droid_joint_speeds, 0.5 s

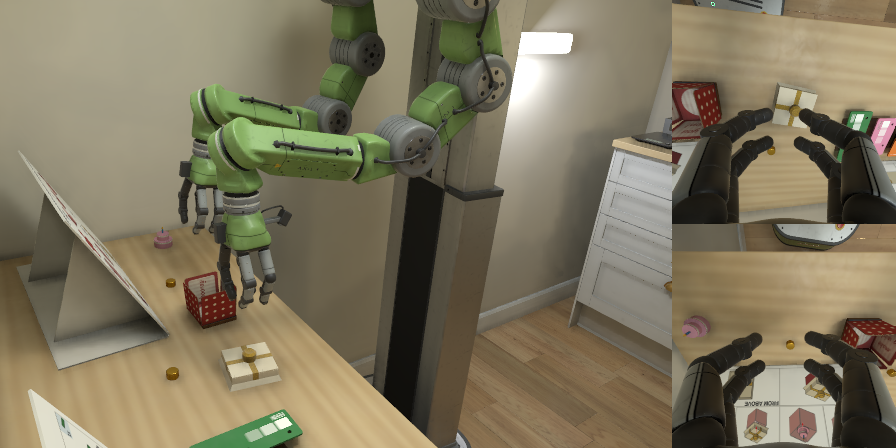R joints -13 -18 36 89 41 -121 -44, 447 -118 130, 15 2 -99, -14 99 0, 46, tips 18 -31 146, 18 31 146, -18 32 147, -18 -31 147. L joints -3 -22 58 63 129 125 56, 449 208 129, -2 12 -99, -14 98 12, 28, tips 18 24 146, 18 -20 145, -18 -20 145, -18 20 145. Torso joints 829. Base. Camera 725 1001 625, -44 -80 -39, -89 46 6

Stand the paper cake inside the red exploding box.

[0.62, 0.31, -0.09, -0.33, 0.10, -0.07, -0.57, 0.63, 0.000, 0.000, 0.000, 0.000, 0.000, 0.000, 0.000, 0.000, 0.000, 0.000, 0.000, 0.000, 0.00, -0.01, 0.03, 0.00, -0.02, 0.03, -0.02, 0.70, 0.000, 0.000, 0.000, 0.000, 0.000, 0.000, 0.000, 0.000, 0.000, 0.000, 0.000, 0.000, -0.010, 0.000, 0.000, 0.000]
